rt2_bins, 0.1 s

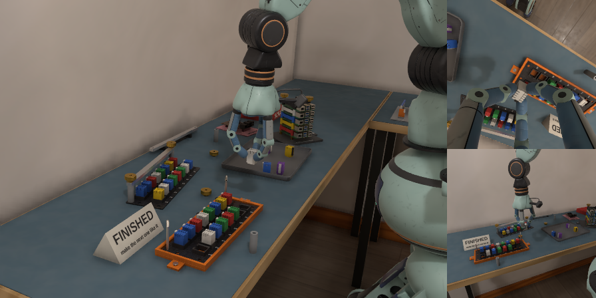R 304 247 133, 4 -5 -100, 1 100 -5, 17, tips 0 -16 146, 14 8 146, -15 9 146. Base. Camera -42 1105 465, 41 -85 -34, -89 -45 5

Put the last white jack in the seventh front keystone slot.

0 127 143 117 128 128 128 251 128 128 128 128 128 128 128 128 128 128 128 128
